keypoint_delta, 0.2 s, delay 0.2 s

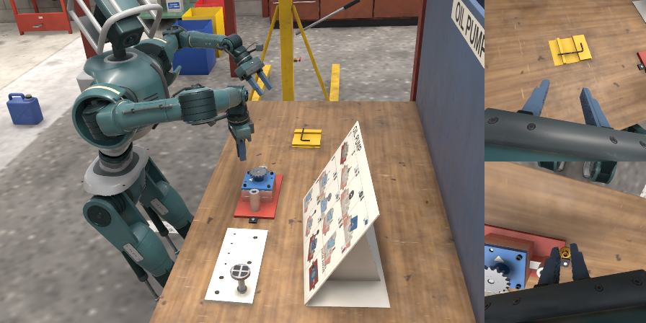R -63 801 1394, 1 100 0, -27 0 96, 17. L 29 723 1740, 53 76 -37, -58 1 -81, 51. Base. Camera 1743, -4 51 86, 100 8 0

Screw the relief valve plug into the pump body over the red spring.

R505465406495500517502500483 L500500500500500500500500500 B500500500
